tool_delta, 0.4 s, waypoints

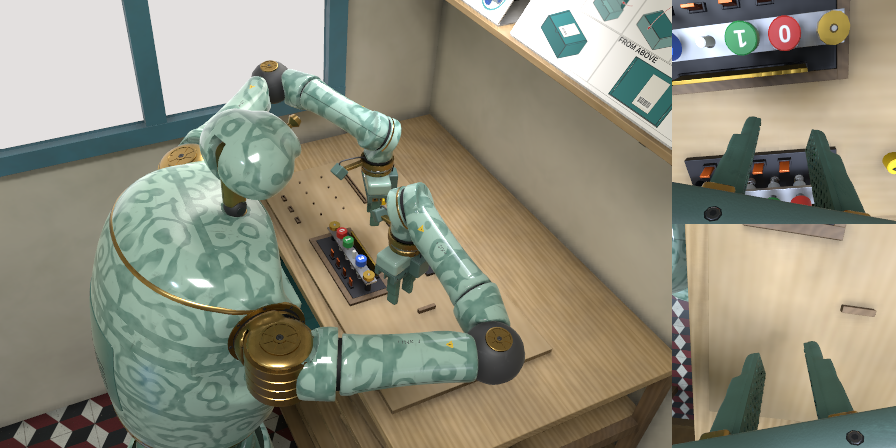R 146 953 906, 0 100 0, 70 0 71, 32. L 106 972 1158, 0 100 -2, -10 2 100, 37. Base. Camera 1080, 2 65 76, 100 -2 0

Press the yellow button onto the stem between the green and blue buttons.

R500500500 L469588516499500441500 B500500500
